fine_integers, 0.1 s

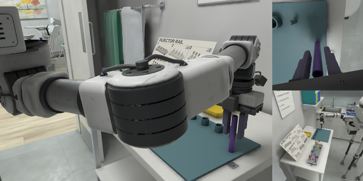R 673 -286 63, 0 0 -100, 4 -100 0, 28. Base. Camera 155 -544 370, 57 76 -32, 79 -61 -5
67322,-28560,6288,31370,706,-57,2799,0,0,0

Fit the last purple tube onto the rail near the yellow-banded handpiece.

67336,-28565,6178,31360,701,-35,999,-8,-7,-1
